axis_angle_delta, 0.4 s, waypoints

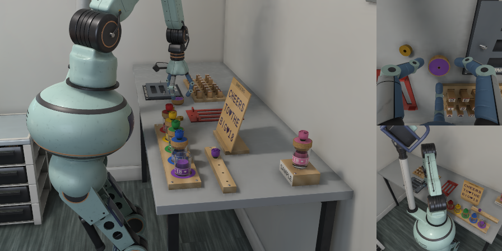R 285 374 46, 0 0 -100, 51 86 0, 70, tips 0 -43 146, 37 21 147, -37 21 147. Base. Camera 37 -1360 594, 16 92 -37, 99 -17 1

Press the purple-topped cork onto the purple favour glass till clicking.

position: 0.1 0.0 -2.3; rotation: 0.73 -0.68 0.10 0.7; gripper: 6.0; thumb: 0.0 0.5 0.0; index: -0.4 -0.2 0.0; middle: 0.4 -0.3 0.0
base: 0.0 0.0 0.0
